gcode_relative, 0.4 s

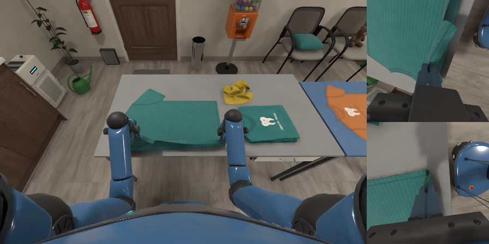R 495 -227 861, -2 0 -100, -100 -1 2, 4. L 485 254 945, 27 1 -96, -96 -1 -27, 5. Base. Head 0 56. Camera 102 0 1633, 56 0 -83, 0 -100 0

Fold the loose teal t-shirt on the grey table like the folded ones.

T1 G91 G1 X14.3 Y0.1 Z-2.8 A0.0 B3.2 C0.0 S1.0
T2 G91 G1 X38.0 Y0.1 Z-10.4 A0.0 B3.7 C0.0 S6.9
